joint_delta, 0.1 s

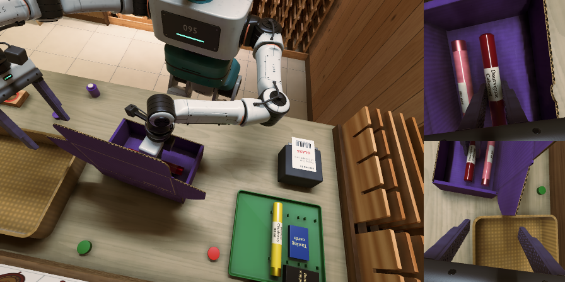R joints 107 29 -79 54 -79 98 -62, 616 -203 1042, 18 27 -94, 98 -1 19, 95. L joints 89 18 -78 80 -96 90 -30, 545 32 878, 14 -15 -98, -99 0 -14, 28. Torso joints 248. Base. Camera 770 248 1555, -47 -9 -88, -32 94 8

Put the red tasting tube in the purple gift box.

R500500500501500500500500 L496503498504497495500515 B500500500
